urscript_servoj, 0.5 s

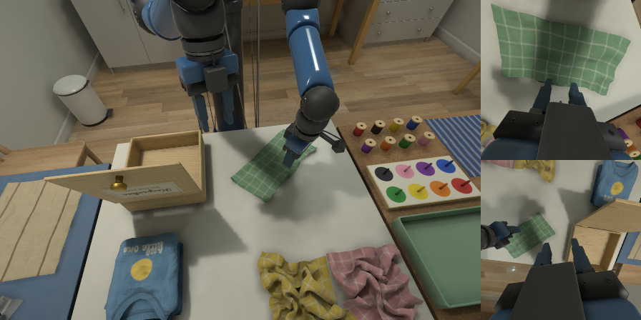R joints -25 13 108 -5 -110 2, 496 -45 295, 21 0 -98, 34 -94 7, 41. L joints -6 8 73 6 -86 -134, 452 157 64, -9 -9 -99, -66 75 0, 36. Torso joints 844. Base. Camera 826 -25 609, -58 4 -81, 12 99 -4
servoj([-0.4327, 0.2208, 1.8921, -0.0932, -1.9200, 0.0410]) # right
rq_move(143) # right
servoj([-0.0971, 0.1397, 1.2687, 0.0986, -1.4935, -2.3309]) # left
rq_move(157) # left
set_torso([0.844])
set_base([0.000, 0.000, 0.0000])

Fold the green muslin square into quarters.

servoj([-0.6147, 0.1361, 1.7062, -0.0794, -1.7270, 0.0981]) # right
rq_move(154) # right
servoj([-0.0924, 0.1479, 1.2508, 0.1080, -1.4922, -2.3337]) # left
set_base([0.000, 0.000, 0.0004])
